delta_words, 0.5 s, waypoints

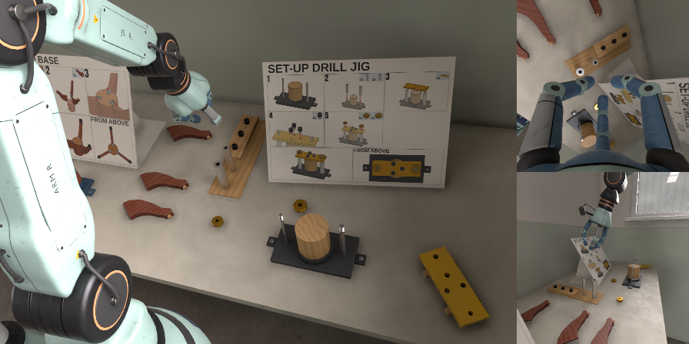R -232 658 751, 10 92 38, 95 -20 23, 29, tips 0 -23 147, 20 11 146, -20 11 147. Base. Camera 904, -13 75 65, 99 17 0

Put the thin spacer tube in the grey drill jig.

R right 2 down 117 away 45 tipnear 22 cw 4 tipleft 7 open 1i500500500m500500500 B500500500
